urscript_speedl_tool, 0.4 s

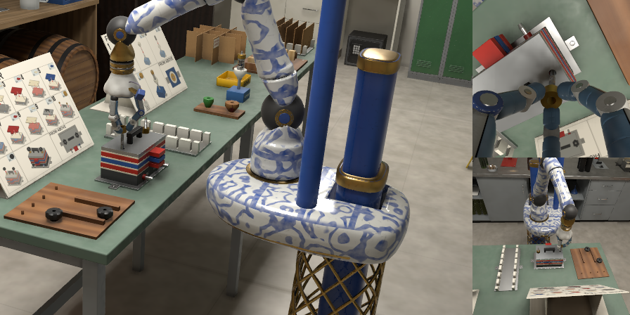R -245 623 1681, 2 100 4, -99 3 -14, 16, tips 0 -16 146, 14 8 147, -14 9 146. Base. Camera 1635, 3 38 93, 100 -8 0

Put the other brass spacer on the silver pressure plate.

speedl(in_tool([0.009, 0.004, 0.054, 0.03, -0.06, 0.00]), a=5)
rq_move(254)
set_thumb([0.000, 0.000, 0.000])
set_index([0.000, 0.000, 0.000])
set_middle([0.000, 0.000, 0.000])
set_base([0.000, 0.000, 0.000])
